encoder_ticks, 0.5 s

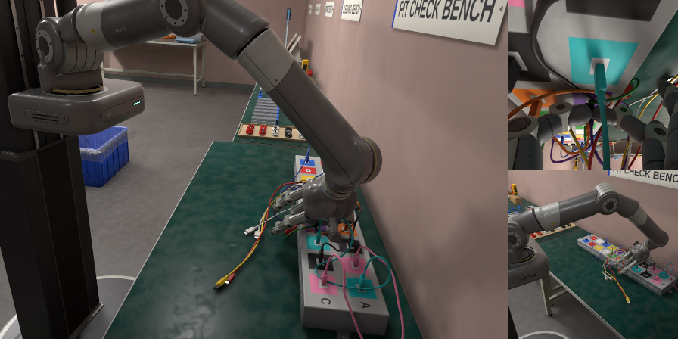R joints 20 68 14 67 -3 78 122, 673 7 816, -18 56 -81, -97 -23 5, 1, tips 0 -15 158, 30 95 176, 0 10 160, -30 95 176. Torso joints 787. Base. Camera 689 -799 1280, -20 90 -39, 97 24 6
2280,2823,2206,2813,2016,2935,3432,1,0,-15,158,30,95,176,0,10,160,-30,95,176,787,0,0,2048

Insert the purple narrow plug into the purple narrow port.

2277,2820,2202,2819,2016,2933,3434,0,0,7,143,30,94,176,0,-24,133,-30,94,177,785,0,0,2048
